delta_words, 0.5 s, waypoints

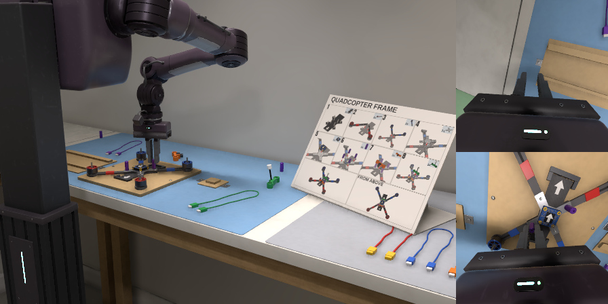R -240 439 1524, 0 100 0, -97 0 23, 10. L -663 362 1728, -9 92 37, 88 25 -41, 22. Base. Camera 494, 0 26 96, 100 1 0

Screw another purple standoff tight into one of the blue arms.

R down 1 near 1 cw 6 open 15 L right 0 B500500500
